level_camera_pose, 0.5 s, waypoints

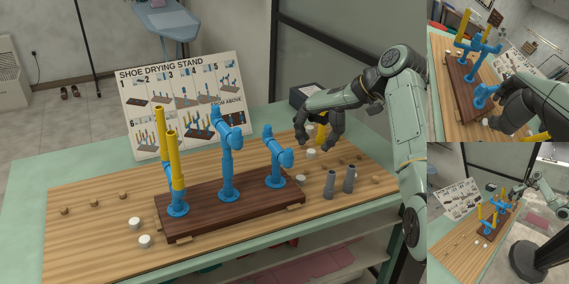R 223 501 739, -10 99 6, -82 -12 56, 35, tips 20 29 148, 31 84 150, 8 83 150, -14 48 79. Base. Camera 695, -3 55 83, 100 6 0
R556625435490599506418488556035t500500500i500500500m500500500r500500500 B500500500

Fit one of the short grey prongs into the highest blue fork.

R569643433492599506419490557037
